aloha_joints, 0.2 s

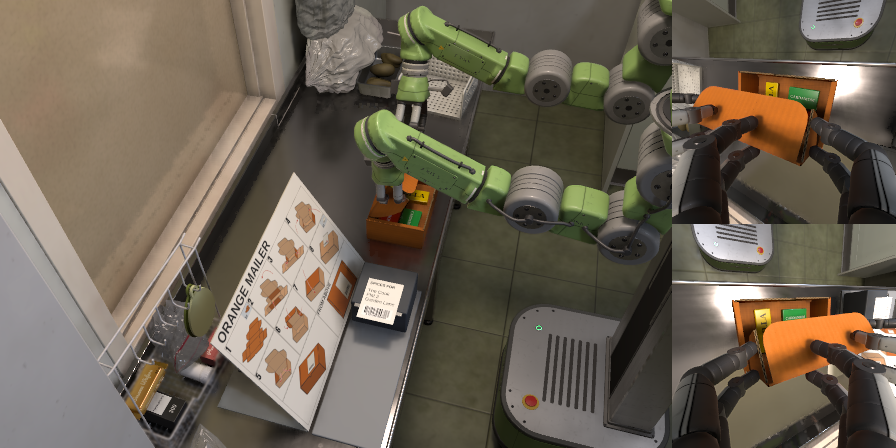R joints 0 10 72 31 90 -149 -16, 568 -85 974, -5 44 -89, 4 90 44, 58, tips 18 -37 146, 18 37 146, -18 33 146, -18 -37 146. L joints -3 9 75 28 85 -144 -15, 566 60 974, -4 -44 -90, -8 90 -43, 57, tips 19 37 147, 18 -37 147, -18 -36 147, -18 38 147. Torso joints 681. Base. Camera 350 1057 1998, 23 -62 -75, -96 -29 -5
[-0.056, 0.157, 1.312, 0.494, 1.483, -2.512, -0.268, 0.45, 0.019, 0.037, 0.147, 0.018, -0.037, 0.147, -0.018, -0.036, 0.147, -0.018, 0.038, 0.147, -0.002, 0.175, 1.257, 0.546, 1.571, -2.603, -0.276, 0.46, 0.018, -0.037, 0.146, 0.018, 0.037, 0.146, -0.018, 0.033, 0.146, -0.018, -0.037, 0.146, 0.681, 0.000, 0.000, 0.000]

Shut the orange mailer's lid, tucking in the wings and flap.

[-0.076, -0.220, 1.365, 0.940, 1.286, -2.306, -0.464, 0.43, 0.018, 0.034, 0.146, 0.018, -0.037, 0.147, -0.018, -0.036, 0.147, -0.018, 0.036, 0.146, -0.003, -0.157, 1.263, 0.999, 1.403, -2.413, -0.475, 0.31, 0.018, -0.030, 0.146, 0.018, 0.027, 0.146, -0.018, 0.027, 0.145, -0.018, -0.028, 0.146, 0.680, 0.000, 0.000, 0.000]
